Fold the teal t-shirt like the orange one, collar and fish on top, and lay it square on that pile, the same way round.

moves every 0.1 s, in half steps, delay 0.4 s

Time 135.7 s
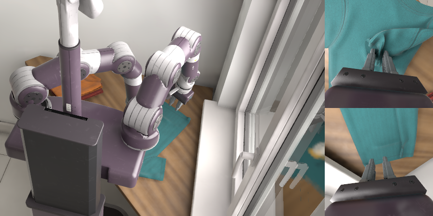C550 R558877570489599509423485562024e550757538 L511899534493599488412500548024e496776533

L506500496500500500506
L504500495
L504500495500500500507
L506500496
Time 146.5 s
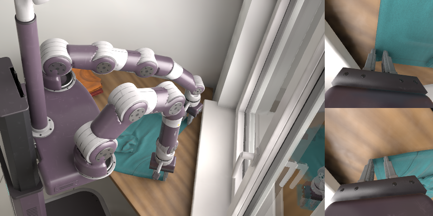C550 R545897492500600500401500516030e535771487 L574898567500600500421500561021e518801554

R498504499 L496502499
R497506497 L496504499
R497506497 L498506499
R496506499 L498506499
R496504499 L496504499
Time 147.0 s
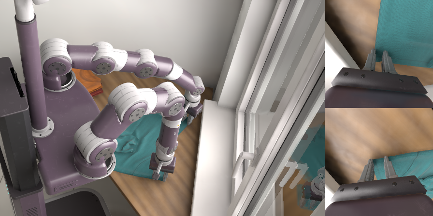C550 R545898492500600500401500516030e535772487 L573898567500600500421500561021e518801554

R498502499
hold
hold
R498500499 L498500499
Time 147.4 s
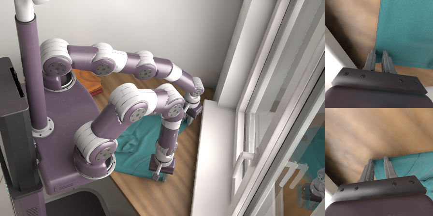C550 R545900492500600500401500516030e535773486 L574900567500600500421500561021e518803554

R498502499 L498502499
hold
hold
hold
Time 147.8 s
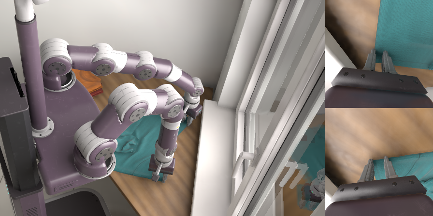C550 R545900492500600500401500516030e535773486 L574900567500600500421500561021e518804554

L496500499
L496502499
hold
hold
R496502499500500500496
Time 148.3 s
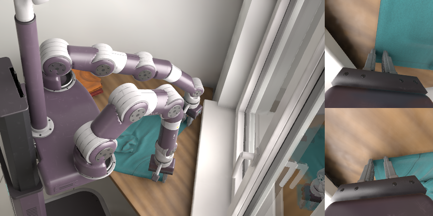C550 R545900492500600500401500516030e535773486 L574900567500600500421500561021e518804554

R494502498500500500490
R492502499
R494502500500500500497 L496502499500500500496
R492502499 L496502501
R492502499499500502496 L495500503500500500495
